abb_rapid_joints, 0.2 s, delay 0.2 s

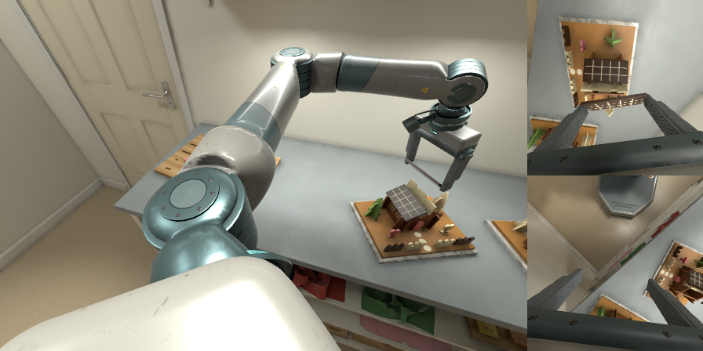R joints 104 17 -84 90 -77 100 -106, 601 -25 300, 0 0 -100, 0 100 0, 128. L joints 98 54 -92 102 -95 81 -135, 669 333 198, 28 -4 -96, 7 100 -2, 110. Torso joints 754. Base. Head 69 43. Camera 86 79 604, 26 68 -68, 93 -36 0
T_ROB_R: MoveAbsJ [104.2,17.2,-84.0,89.6,-76.5,100.0,-105.6], vmax, fine, tool0;
T_ROB_R: g_MoveTo 128.0;
T_ROB_L: MoveAbsJ [98.3,54.4,-92.4,102.3,-95.1,80.7,-135.0], vmax, fine, tool0;
T_ROB_L: g_MoveTo 109.8;
Set_torso [753.7];
Set_base [0.0,0.0,0.0];
Set_head [69.0,43.0];

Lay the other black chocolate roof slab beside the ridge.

T_ROB_R: MoveAbsJ [104.2,17.2,-84.0,89.7,-76.5,100.1,-105.5], vmax, fine, tool0;
T_ROB_L: MoveAbsJ [91.8,51.3,-93.2,100.1,-101.0,71.5,-144.2], vmax, fine, tool0;
T_ROB_L: g_MoveTo 104.8;
Set_base [0.1,-0.1,0.0];
